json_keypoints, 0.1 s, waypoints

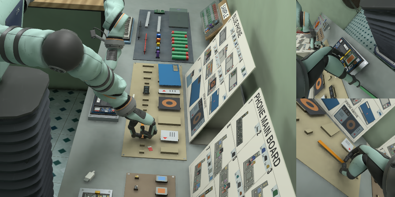R 515 -179 6, 0 1 -100, 100 -2 0, 0, tips 15 30 90, 16 46 91, 5 37 53. L 388 81 44, 0 13 -99, -1 99 13, 60, tips 13 10 103, 13 -89 104, 5 -36 62. Base. Camera 530 -1356 853, -1 86 -52, 100 4 5
{"right": {"points": [514.7, -180.0, 125.6, 504.8, -178.7, 5.6, 524.8, -179.0, 5.6], "thumb": [14.8, 30.0, 90.1], "index": [15.8, 46.5, 91.5], "middle": [5.3, 37.4, 53.4]}, "left": {"points": [387.8, 65.6, 162.9, 387.3, 120.7, 49.0, 387.9, 41.2, 38.7], "thumb": [12.6, 10.1, 103.4], "index": [13.0, -88.9, 103.8], "middle": [5.3, -36.4, 62.3]}, "base": [0.0, 0.0, 0.000]}

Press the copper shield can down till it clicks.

{"right": {"points": [515.5, -178.9, 125.3, 504.7, -178.8, 5.4, 525.2, -179.1, 5.3], "thumb": [15.7, 35.4, 87.2], "index": [16.8, 40.6, 88.3], "middle": [5.3, 37.5, 53.4]}, "left": {"points": [388.6, 63.8, 154.9, 387.1, 120.3, 41.6, 387.7, 40.2, 30.5], "thumb": [13.5, 10.8, 103.9], "index": [13.1, -89.0, 104.2], "middle": [5.2, -36.9, 62.3]}}
